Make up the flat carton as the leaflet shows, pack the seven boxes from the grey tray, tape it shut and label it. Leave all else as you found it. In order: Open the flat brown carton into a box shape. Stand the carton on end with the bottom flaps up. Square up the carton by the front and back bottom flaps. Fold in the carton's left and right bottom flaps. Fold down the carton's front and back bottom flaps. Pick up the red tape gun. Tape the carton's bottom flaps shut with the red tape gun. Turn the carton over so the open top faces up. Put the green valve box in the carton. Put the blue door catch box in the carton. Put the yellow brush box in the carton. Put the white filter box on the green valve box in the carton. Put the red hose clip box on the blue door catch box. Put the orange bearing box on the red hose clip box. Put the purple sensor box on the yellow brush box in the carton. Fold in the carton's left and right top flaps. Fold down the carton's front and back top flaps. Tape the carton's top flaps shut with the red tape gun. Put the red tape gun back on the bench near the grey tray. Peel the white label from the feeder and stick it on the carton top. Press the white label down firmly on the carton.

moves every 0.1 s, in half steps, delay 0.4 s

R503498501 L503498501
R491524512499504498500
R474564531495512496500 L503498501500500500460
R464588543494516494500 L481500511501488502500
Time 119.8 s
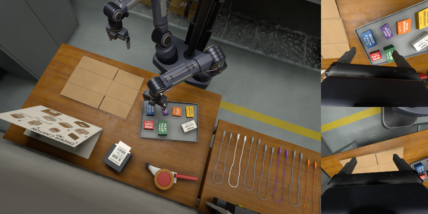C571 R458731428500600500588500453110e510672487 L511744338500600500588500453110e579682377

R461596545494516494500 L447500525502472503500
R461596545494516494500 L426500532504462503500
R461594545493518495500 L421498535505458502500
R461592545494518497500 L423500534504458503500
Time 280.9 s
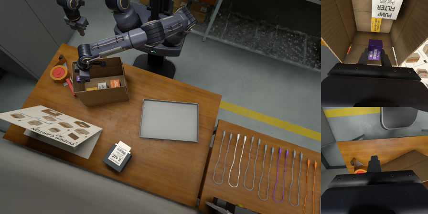C571 R403729440500600500595500470000e431623496 L411736369463593493517500401034e506664391

L504556503
L503542501
L502524499
L503514501500502500512
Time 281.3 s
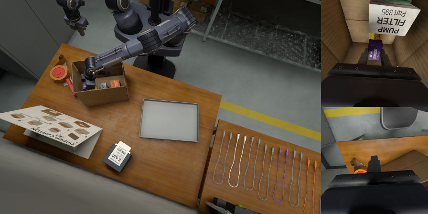C571 R402729440500600500595500470000e431623496 L410760369463593493517500401034e502674389

L503504501
hold
hold
hold
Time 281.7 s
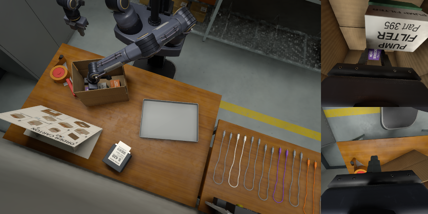C571 R402729440500600500595500470000e431623496 L411770369463593493517500401034e500679388

hold
hold
hold
L503496501
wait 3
L504470503
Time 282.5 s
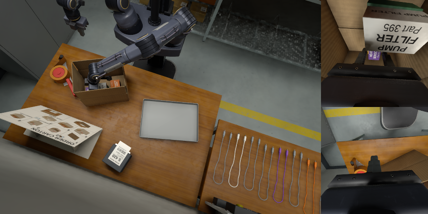C571 R402729440500600500595500470000e431623496 L411771368463593494516500401046e500680388

L503436501e516470500
L501390502e524450505
L503354501
L503332501
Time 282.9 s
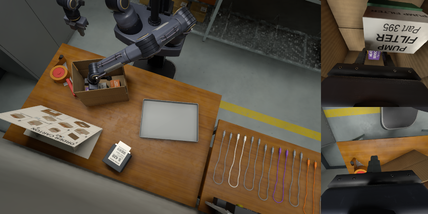C571 R402729440500600500595500470000e431623496 L411770368463593494516500401046e500680388

R502494495499500498500 L504334503502496499500
R494472460486490487500 L505364504511476496500
R484450422472478474500 L510388501518456492540
R476446401464472469500 L529416502522446490540
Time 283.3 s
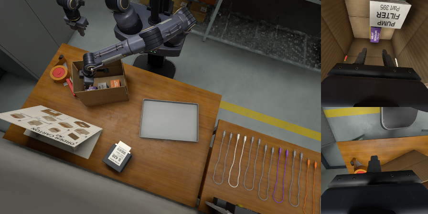C571 R402729440500600500595500470000e431624496 L411744368463593493516500401046e505669389

R475454395462472469500 L551440506522442490540
R476464392462472469500 L576466505521440488540
R477476394463474470500 L593490507520444486540e557460495
R476488392463474470500 L609502510518442487540e571456497
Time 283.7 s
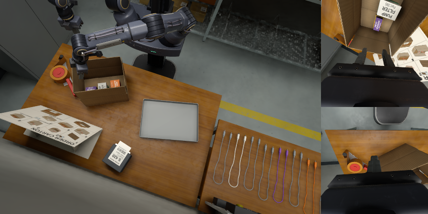C571 R400722428513598487597484481000e429624494 L412716369468594495538508408046e506658396

R475498395466476473500 L615506509515442487530e575454506
R473510398474482478500 L611512509514440485500e563460510
R472524401480488484500 L594524509513440486500
R478546407488494491500 L576546508512440484500
